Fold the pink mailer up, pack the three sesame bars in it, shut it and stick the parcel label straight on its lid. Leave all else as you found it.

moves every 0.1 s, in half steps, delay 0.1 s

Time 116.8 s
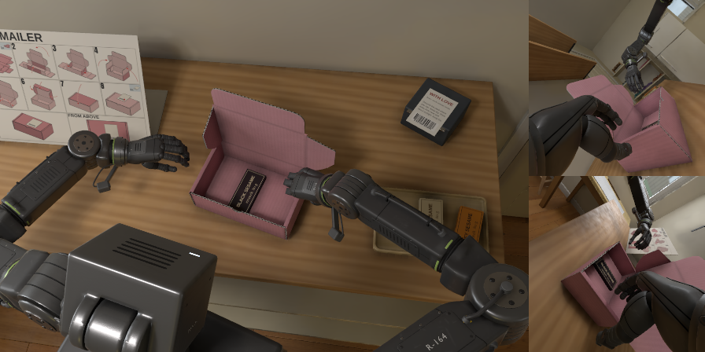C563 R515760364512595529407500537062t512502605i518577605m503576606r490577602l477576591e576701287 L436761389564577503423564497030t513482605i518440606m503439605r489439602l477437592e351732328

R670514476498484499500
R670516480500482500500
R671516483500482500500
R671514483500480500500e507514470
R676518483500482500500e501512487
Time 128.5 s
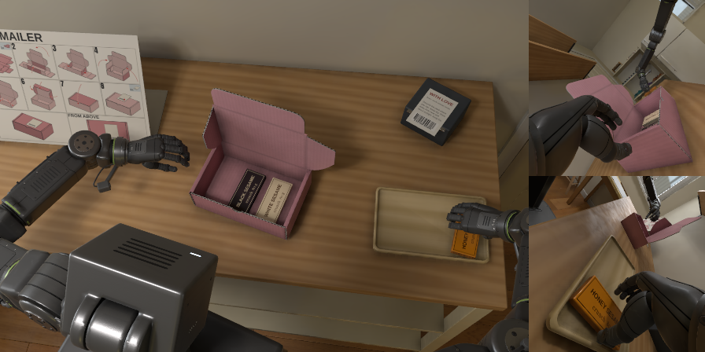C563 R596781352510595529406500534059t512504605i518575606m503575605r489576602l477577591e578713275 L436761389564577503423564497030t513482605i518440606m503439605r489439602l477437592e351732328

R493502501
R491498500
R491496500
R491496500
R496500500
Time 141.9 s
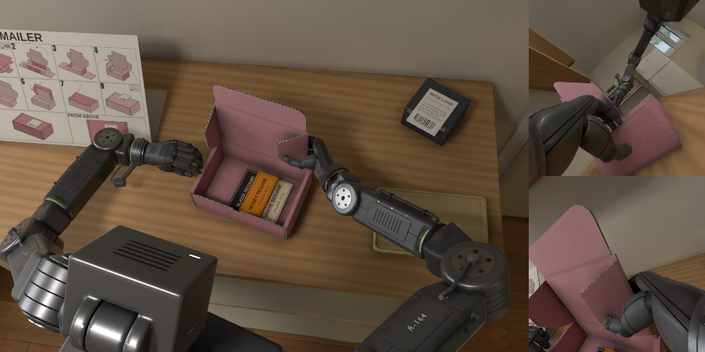C563 R499753390414541531533500594021t513524604i518557605m503557605r490556602l477556592e567702301 L442772390574565485436576514031t513482605i518439606m504439606r489439602l477437592e368746337

Rt501511497i500492498m500496499r500499500l500497500
Rt501510497i500492498m500496499r500499500 Lm500513496
Rt501509497i499492498m500496499r500498500l500498500
Rt501509498i499491498m500495499l500498500 Lm500513495
Rt501509498i499491498m500495499
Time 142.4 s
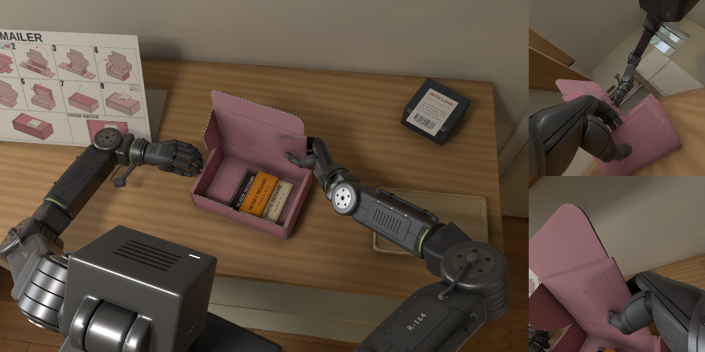C563 R499753390414541531533500594008t514532602i517551604m503553604r490554602l477553592e567702301 L442772390574565485436576514031t513482605i518439606m503439606r489439602l477437592e368746337

Rt501509497i500491497r500498499l500498500
Rt501511496i500490497m500495499l500497500 Li500507498
R504498500t500505498i500496498m500498499r500499500l500499500
R512498503t500499500i500501500m500501500r500501501l500501500
R516498503t500499500m500502500r500503501l500503500 Lm501512496
R515500500t500498500i500502500m500503500r500503500l500504500
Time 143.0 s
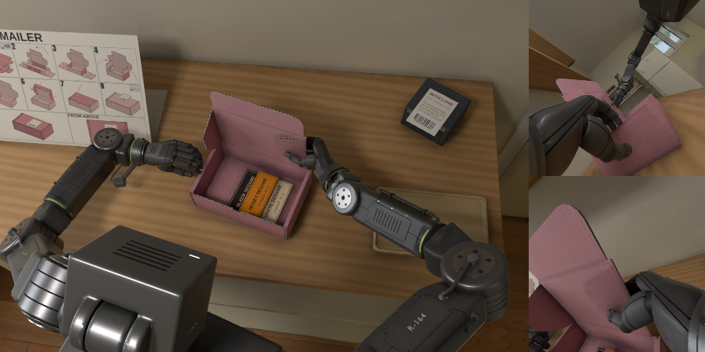C563 R499753390414541530533500594006t514532602i517550604m503551604r490552602l477550592e567702301 L442772390574565485436576514030t513482605i518440605m503439605r489439602l477437592e368746337

R511500496t500499500i500502500m500503500r500504500l500504500 Li500507499
R508500492t500498500i499503500m500504500r500504500l500504500
R509500489t499492500i500508500m500507500r500507500l500509500
R514500484t499489501i500509501m500507501r500506500l500509500
R520498478500506500500t498488501
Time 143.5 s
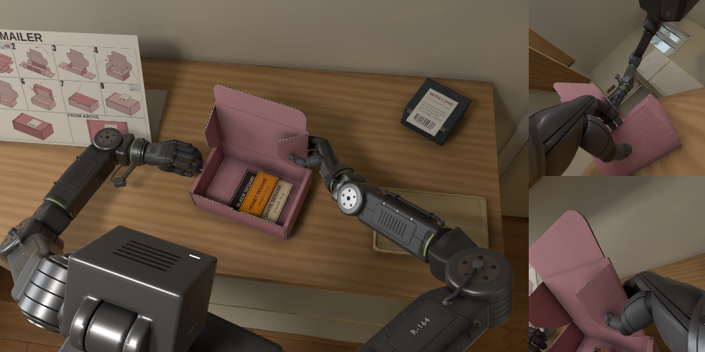C563 R502753390414541531533500594018t514525603i517556605m503556604r490558602l477557592e569703299 L442772390574565485436576514030t513482605i518440605m503439605r489439602l477437592e368746337

R527498473500516500500t499491501i500503501m500503501
R540498463500530500500t499493500
R557500455500546500500t500498500i500498500m500499500l499501500 Li500507500m501512497
R559476460499538493500t500506500i500493500m500495500r500495500l499496500
R548436480495512481500t500506500
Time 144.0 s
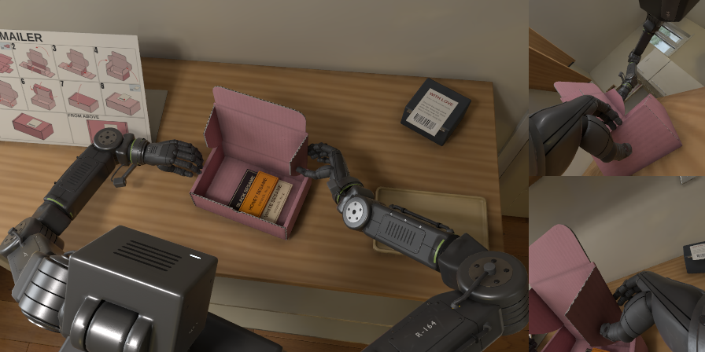C563 R509752384419540543547500588037t512512604i517563606m503562605r490562602l477564592e572696295 L442772390574565485436576514031t513482605i518439605m504439605r489439602l477437592e368746337

R525396502499488471500t500506500m500495500
R505378519507478464500t500505500r500497500l500496500
R477388527515480461500t500504500m500499500
R447414531522484459500t500504500 Li499507498m500513496
R426444533529492464500t502516495i500491497m500496498
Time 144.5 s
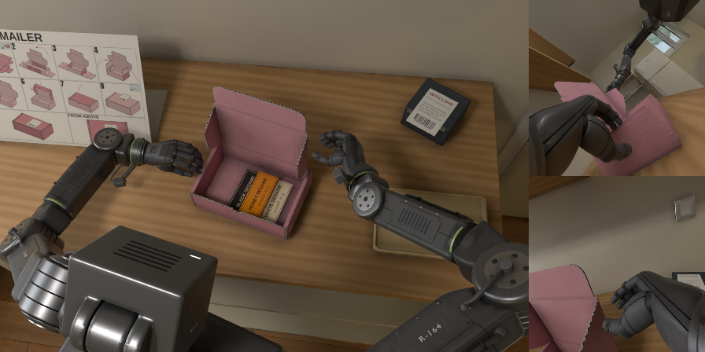C563 R514733384429555544544485589022t512521604i517556606m503556605r490556602l477558592e568671294 L442772390574565485436576514031t513482605i518440606m504439605r489439602l477437592e368746337

R418470534534496471500t500502500i500499500m501500500
R428486530540498478500i500501500m500501500
R446494524544500480500m500502501e476542551
R467496516545500482500t500497501e496560533 Li500506499
R482498507545500482500e512570518
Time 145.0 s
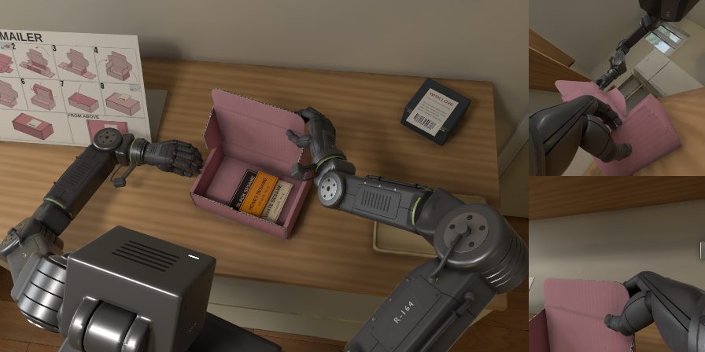C563 R500727391438556555536457583018t512524604i517555605m503555605r490556602l477557592e560670304 L442772390574565485436576514030t513482605i517440605m503439605r489439602l477437592e368746337

R490500498545500482500e519576506
R494502493543500482500e522580499
R496502489545500482500e522580494
R496502489545500482500e518578495
R497504488545500482500e513580495
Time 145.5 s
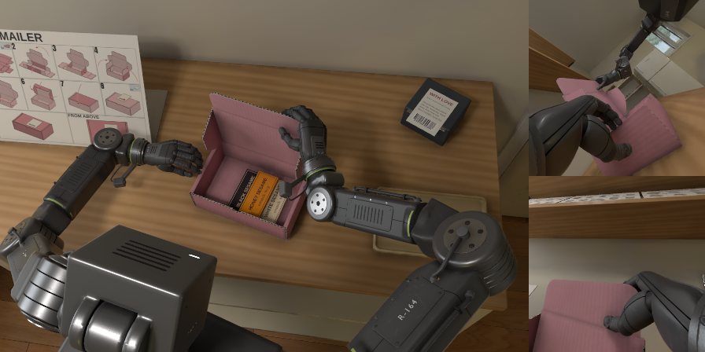C563 R497726392445544571528429565021t513522605i517556605m503556605r490556602l477557592e563684306 L442772390574565485436576514030t513482605i517440605m503439605r489439602l477437592e368746337

R496506489545500482500e507580494 Lm500512497
R496510489545500482500i501499500e501572498
R498510490546502481500t498503499e496568500
R496512489543502482500e494566499 Li501506499
R497512492543500482500t496504499i500497499e495562496
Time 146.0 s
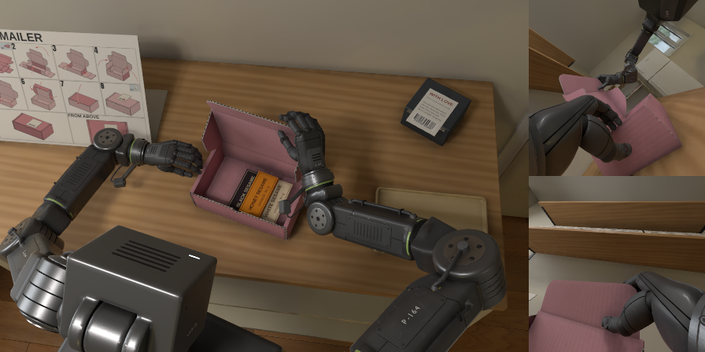C563 R497726390450526582517409539023t515521605i518558606m503556605r490556602l477557592e564699305 L442772390574565485436576514030t513482605i517440605m503439605r489439602l477437592e368746337

R496512494540500483500t496505499i500496499e493562495
R498512495538500484500t496503499i499497499m500502500r500502500l500502500e492560494
R492500492523506486500t496496500i499504500m500508500r500508500l500508500e497540492
R486480487505512485500t496489500i499512500m500513500r500512500l500513500
R475454482488520484500t496481499i500519500m500516500r500516500l500514500 Lm501512496
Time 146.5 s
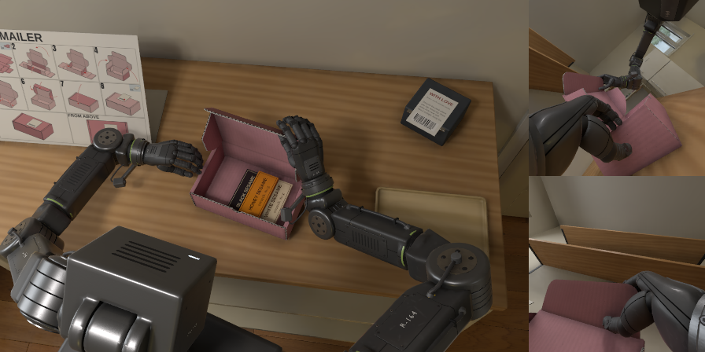C563 R496727388452510587505401514024t514521604i518558605m503558605r490558602l477560592e564710304 L442772390574565485436576514030t513482605i518440605m503439605r489439602l477437592e368746337

R463432480479522482500t497479499i500519499m500513500r500514500l501511499
R459416484477522483500t500488499i500511499r500509500e507440505
R459408493475522482500t502497500i500502500l500503499e497422516 Li500506499
R466408522475522482500t503502501i500497501e480412531 Le501502498
R473410556475522482500l499503499e462406542
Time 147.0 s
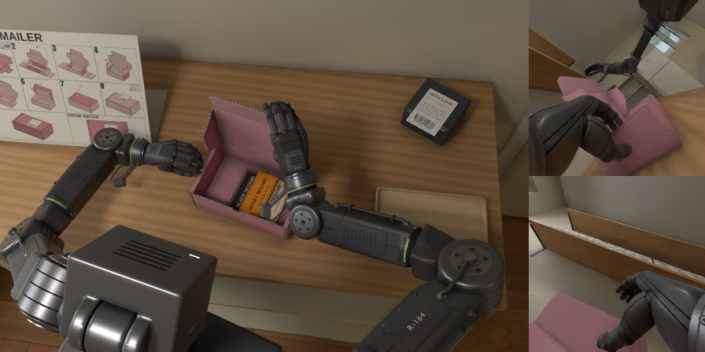C563 R490714385468526591497404526064t511500604i517579605m503575605r490576602l478574592e566701303 L442772390574565485436576514031t513482605i518439605m504439605r489439602l477437592e368746337

R483432564480518487500i500498500
R492458544t500501500
hold
R503496503498502499500 Li500506499
hold
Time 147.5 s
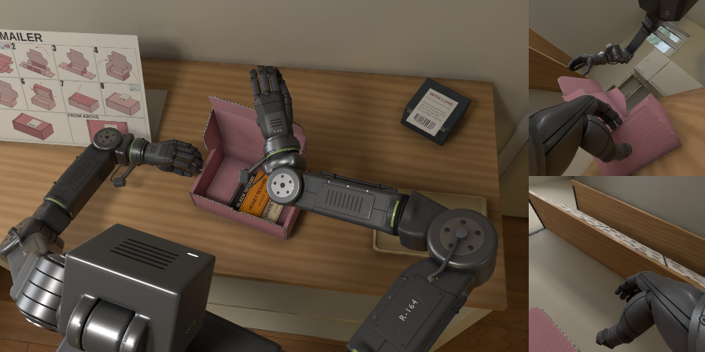C563 R486702395481540590492408539060t513503605i517576605m503575605r490576602l477576591e560687309 L442772390574565485436576514031t513482605i518439605m504439605r489439602l477437592e369746337

hold
Re497492501
Re487462505 Lm500513497
Re475426507
Re461404509
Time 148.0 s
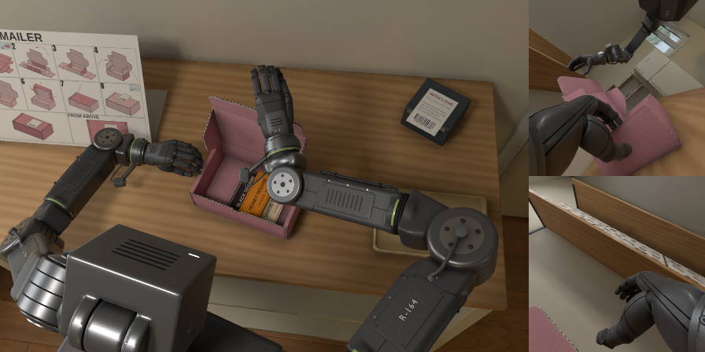C563 R486702395481540590492408539060t512503605i517576605m503575605r490576602l477576591e558682310 L442772390574565485436576514031t513482605i518439605m504439605r489439602l477437592e368746337

R500498500e448396510 Li499506499m500513496
Re437396510
R500494504491488496500 Lm500513496
R499490513475468491500
R494486515464444487500
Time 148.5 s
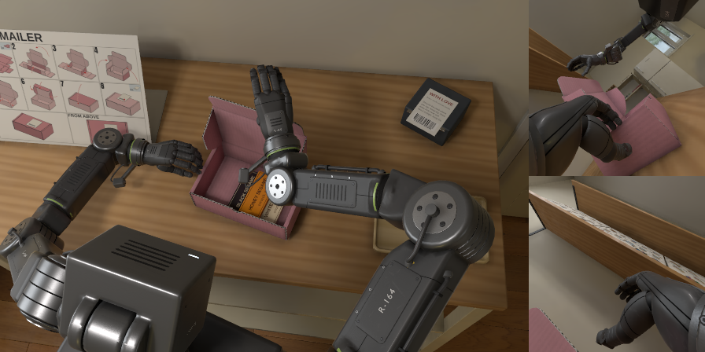C563 R486702395480540589491408539060t512503605i517576605m503575605r490576602l477576591e550666311 L442772390574565485436576514031t513482605i517439605m503439605r489439602l477437592e368746337

R488486508463424484500
R490492502467428481500
R496502500471444481500 Li501506499
R496506500477460479500
R498508504478470480500
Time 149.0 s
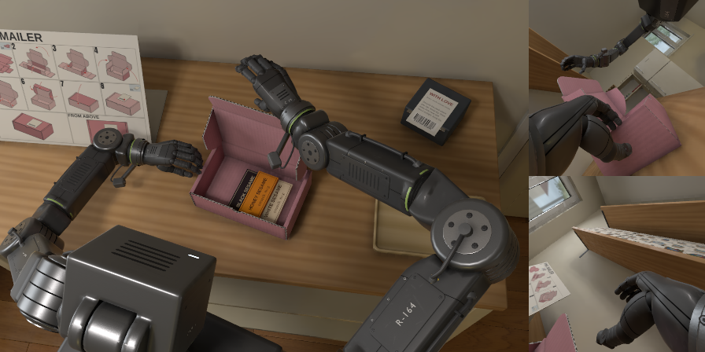C563 R481700396450564559458423549060t512503605i517576605m503575605r490576602l477576591e561674305 L442772390574565485436576514031t513482605i517439605m503439605r489439602l477437592e368746337

R506508507476476474500
R508510508473482473500
R502508505475504476500
R501506507481528483500e483398499 Lm500513496
R507502505494542493500e492402488
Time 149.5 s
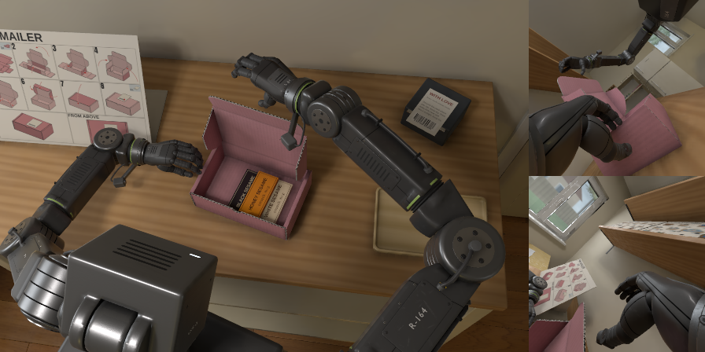C563 R481703396456580540441440554060t512503605i517576605m503575605r490576602l477576591e560690309 L442772390574565485436576514031t513482605i518439605m503439605r489439602l477437592e368746337

R509498500505542502500e504476491
R508494497514538508500e514558497
R511492500519538512500
R513492501524540515500
R515496496538544519500 Li500506499
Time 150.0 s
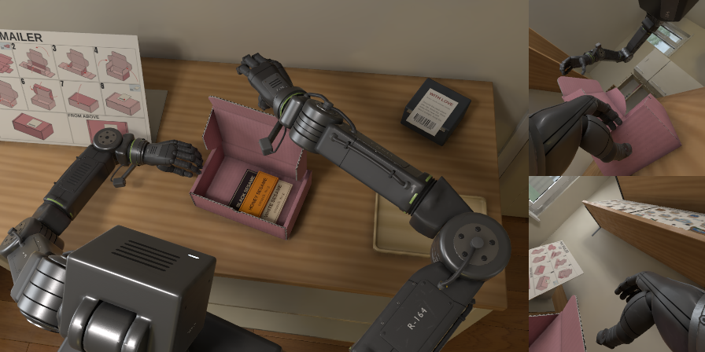C563 R483703397469580552458439568060t512503605i517576605m503575605r490576602l477576591e561687308 L442772390574565485436576514031t513482605i518439605m503439605r489439602l477437592e368746337

R515498491549544522500
R516500489557544520500
R514502489552536516500
R508504491535524511500
Lm501513497
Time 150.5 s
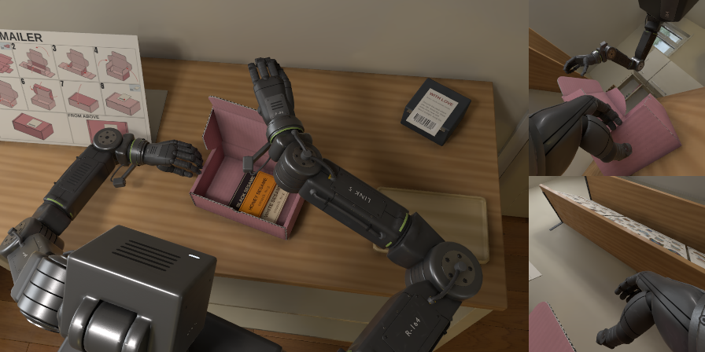C563 R486701397480555581486416553060t512503605i517576605m503575605r490576602l477576591e558717307 L442772390574565485436576514031t513482605i517439605m503439605r489439602l477437592e368746337

R501502498
Li501506500
hold
Lm501514496
Li500507499
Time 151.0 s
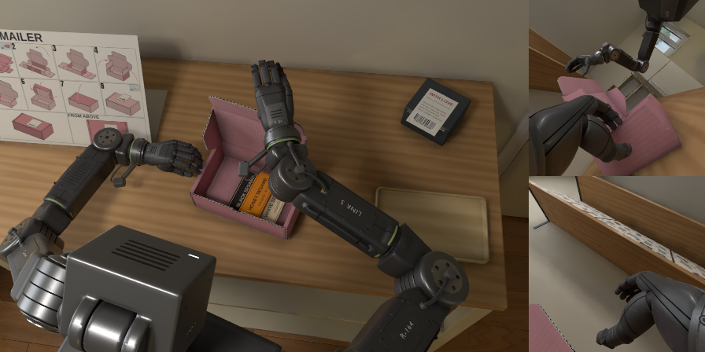C563 R487701396483548586491412547060t512503605i517576605m503575605r490576602l477576591e556723306 L442772390574565485436576514031t513482605i518439606m504439606r489439602l477437592e368746337

R500500500
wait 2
R502516501
R504532502 Li499507498
R504538502
R503532499503500499500
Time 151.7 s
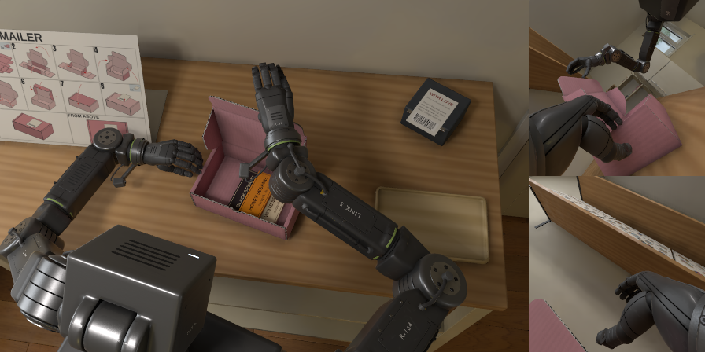C563 R487705397483548586491412547060t512503605i517576605m503575605r490576602l477576591e555725305 L442772390574565485436576514031t513482605i518439606m504439606r489439602l477437592e368746337

R501524494508500501500 Lm500514495
R499518488514500502500
R497514486518500504500
R499514488520500504500t501496500
R498516490522500505500
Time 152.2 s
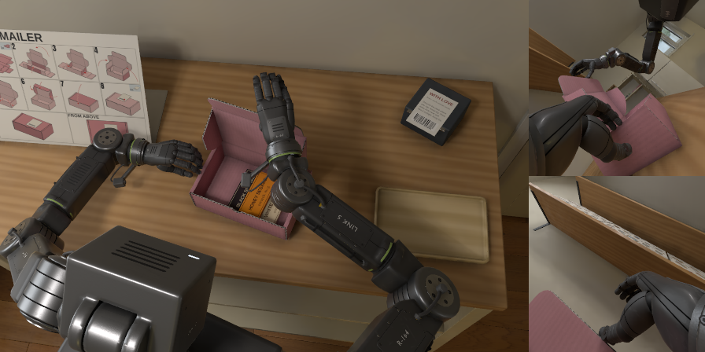C563 R487708395482541590492409540054t512508605i517576605m503575605r490576602l477576591e554732302 L442772390574565485436576514030t513482605i517440605m503440605r489439602l477437592e368746337

R498518490524500504500t501491499e472560470
R497522486524500504500t502489499e469562467 Li500506499
R495528482522500505500t502486499e467562461
R491536476520500504500t502483499e464564458
R490544474515500505500t502481498
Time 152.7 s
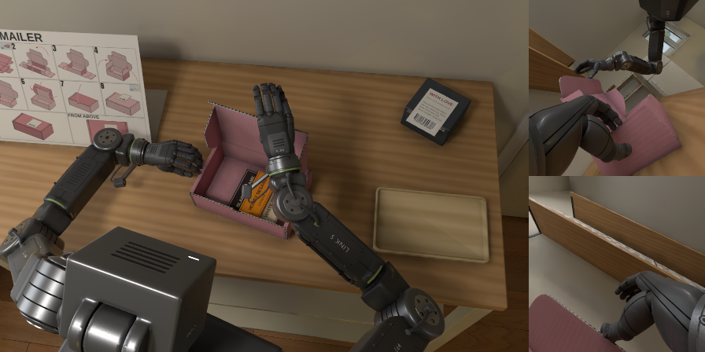C563 R486711392481525595494403525050t512512605i517576605m503575605r490576602l477576591e549743296 L442772390574565485436576514030t513482605i517440605m503440605r489439602l477437592e369746337

R489548475514500504500t502480498 Li500505500
R491548481t502484497
R492546488t500488498 Lm501513496
R497542492500500500500t499498500i500497500m500497500r500497500l500499500
R502534496486500498500t498506501
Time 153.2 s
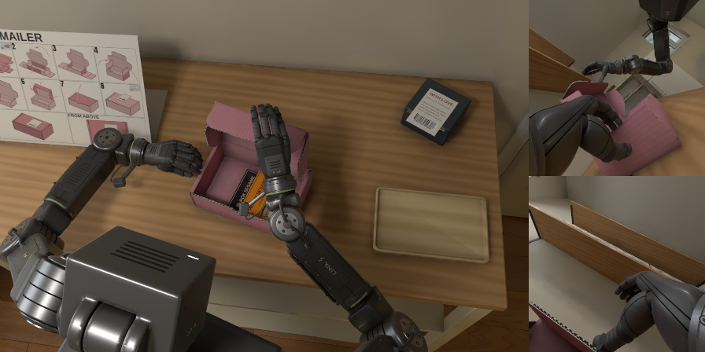C563 R484720387481518596496402518067t514496603i517576605m503575605r490576602l477576591e543754287 L442772390574565485436576514031t513482605i517439606m503439605r489439602l477437592e369746337

R505526498469500495500t498507501e538470508
R503516497458500492500t499505500
R499514497452500490500t499502500i500497500m500499500 Li500506499
R494514499450500489500t498499499i500499500m500501500
R492512503450500489500m500501500
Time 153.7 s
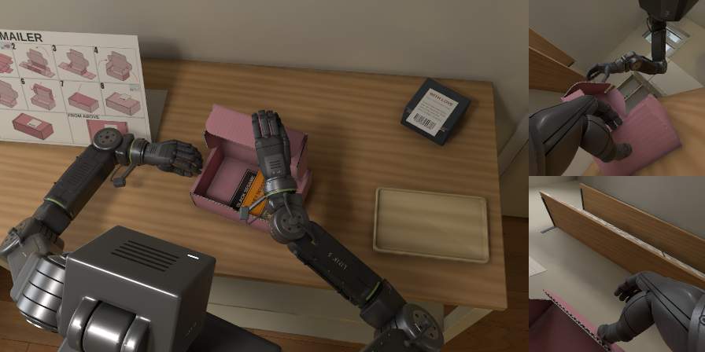C563 R484725387482541589493409541050t515510605i517572605m503572605r490573602l478572592e549748290 L442772390574565485436576514031t513482605i518439606m504439605r489439602l477437592e369746337

R492512503450498489500t497494500
R492510503450498489500t497492500
R494510504450498489500t497491500
R494510504450500489500t497491500m500499500e508426552
R494512504450500489500t497490500 Li500506498m500514495
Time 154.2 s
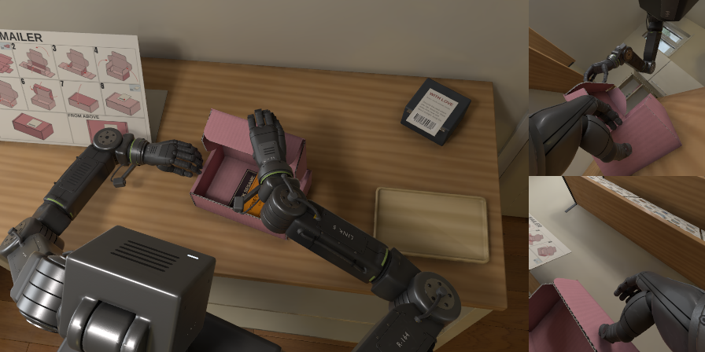C563 R483728387486571569486430570050t514510604i517572605m503573605r490573602l478573592e555734300 L442772390574565485436576514031t513482605i518439606m504439605r489439602l477437592e369746337

R494514504450500489500t497491500
R494516504452500490500t497491499
R495516502452500490500t497493499
R494518499452500490500 Li500505499
R491520496454498491500e482444536 Lm500513496
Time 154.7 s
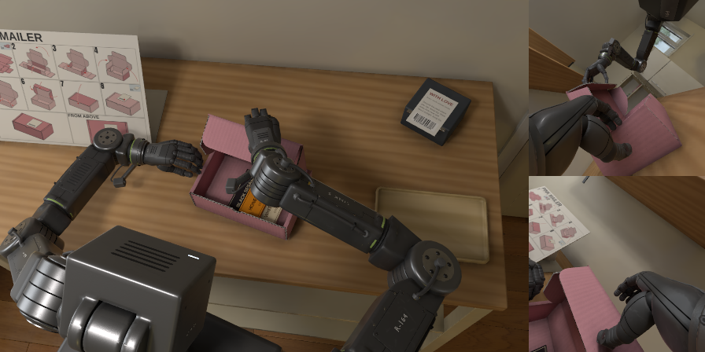C563 R482732387493592539482460590057t512503604i517572605m503572605r490573602l478573592e553721310 L442772390574565485436576514030t513482605i517440605m503440605r489439602l477437592e369746337

R488522488464498493500t499498500e490442528
R488524477477498497500t499500500e503456512 Li500505500
R485532465496494500500t501509501i500495501m500498500r500495500l499497500e511488496
R482538455512490503500t501512501i500493501r500493500l499495500 Lm501513497
R481546448525488507500t502513501i500493500m500497500l499496499
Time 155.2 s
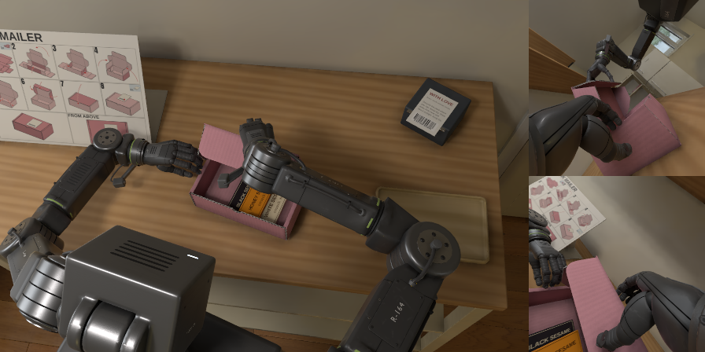C563 R479738381495597523479477595057t512502604i517572606m503571605r490569602l477569593e552712314 L442772390574565485436576514031t513482605i517439605m503439605r489439602l477437592e368746337

R482554446534488508500t501513500i501493500
R482558451536486512500t500512499i501493499l500500498 Li501505499
R484560456538482512500t500513499i500492500m500497500r500498500l500499499
R488558462537478514500t499514498i500490499m500495499r500496500l500497500
R490558467536474513500m500494499r500495500l500495500
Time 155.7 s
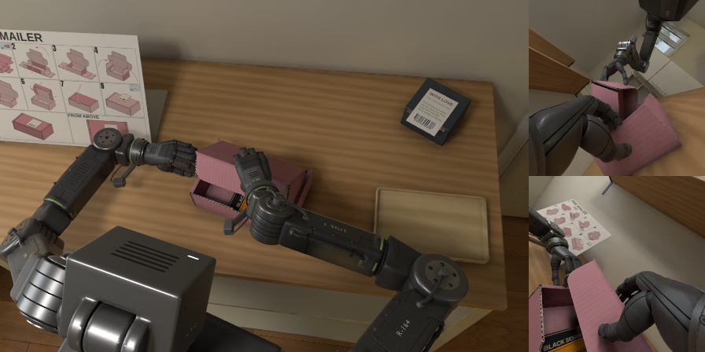C563 R475747373486589543473455585044t515511605i517568605m503568605r490566602l477567592e556724305 L442772390574565485436576514031t513482605i518439605m503439605r489439602l477437592e369746337

R492556473531470514500t498508499r500495500l500495500
R494554478526466511500t498503500i500494500r500496500e519540436
R494548484513466506500t498501500i500496500m500500501e518510464
R493542490501470498500t497500500m500501501e518482495
R495528496495478496500t497500500i500498500
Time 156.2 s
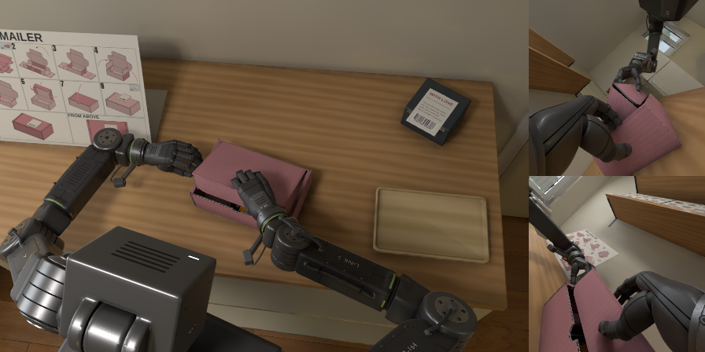C563 R473757368469579553460439569039t516513605i517565605m503563605r490559602l477562592e561735291 L442772390574565485436576514030t513482605i518440605m503439605r489439602l477437592e369746337

R498514499t496500500m500501500
Li500505500
hold
Rt495501500
Ri501499500
R501502498497498497500t495500500i501500500m500501500r500502500l500501500 L501506498
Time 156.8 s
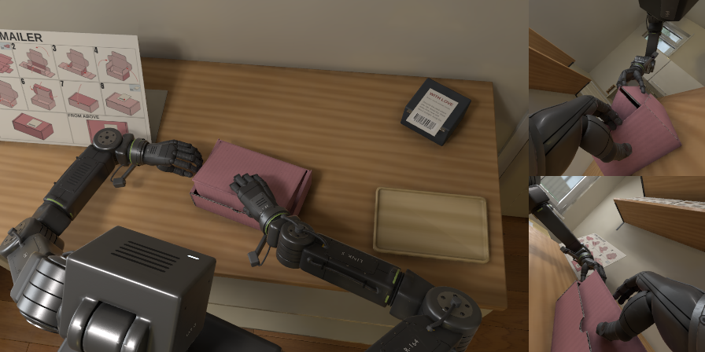C563 R472760367467581548455441567042t517510605i517564605m503565605r490559602l477561592e562732293 L442772390574565485436576514031t513482605i518439606m503439606r489439602l477437592e369746337

R499506493489494491500t495498499i501505500m500505500r500508500l500504501 L499496497
R497514488482494486500t495494499i500509500m500509500r500513500l500514500 L498486499i500505499m501514496
R495522482476496481500t495494500i500510500m500510500r500514500l500514499 L496478500m500512496
R494528480476500481500t496494500i500508500r500510500l500510498 L495468502501502507500t500502499i500500499m500495500r500497500l500497500
R492532479479502484500i501505500 L498462505505506518500t500502500i500495500m499487503e482464521
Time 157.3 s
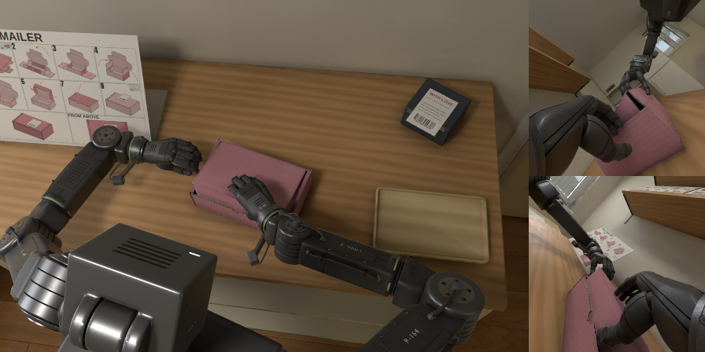C563 R472763365472588539449452572057t513504604i517575605m503574605r490573602l477575592e563726297 L442770391573567485435575513022t513482605i518444605m504452602r489439602l477437592e367745337

R495532482483504488500 L500462511508508526500i500493501m500487503l500498500
R497530488488506493500 L501462513510510533500t500501500m500492502
R499526493t500501500 L503462514510510533500
R500522496i500498500m500498500 L503460514510512533500i500499500e493446545
R501516498 L505460513510512533500e497440547
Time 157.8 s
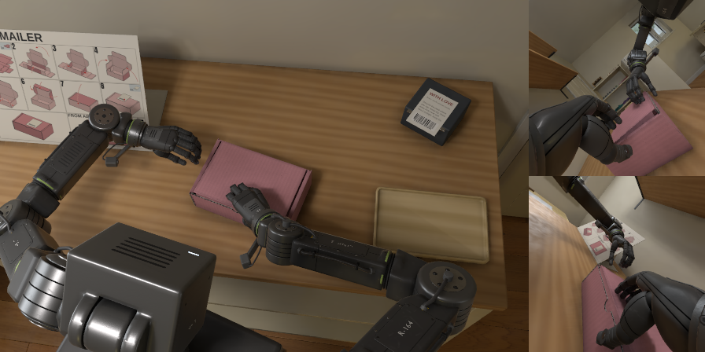C563 R471769363480593530449464578062t512503604i518578605m503577605r490576602l477574592e560724301 L441763393558580485423560522035t513484604i518437606m504437605r489436602l477435592e364737342

R501514498 L503462514510512533500e499438548
R501510498i500499500m500497500 L502468510508508527500e504452537
Le502472520
Rm500497500 L500490500501502507500
hold
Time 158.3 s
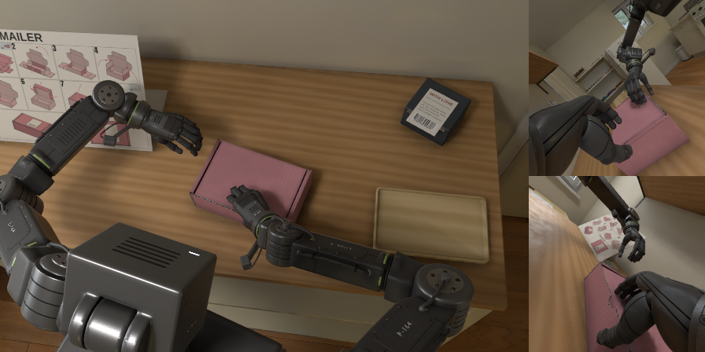C563 R471772363480593530448464578060t512503604i518576605m503577605r490576602l477574592e560726300 L441757396540591486415542530035t513484604i518437606m504437605r489436602l477435592e364726350

Rm500496500 L501498498
hold
R504494495502502501500t500503500i500496500m500496500r500498500l499498500 L504498500501500503500
R520464489511514505500t500509500i500490500m500491500r500492500l499493500 L515498505505500513500e511490516
R544432480524526510500t500513500i500487500m500488500r500488500l500490500 L530496511510500526500e521478531
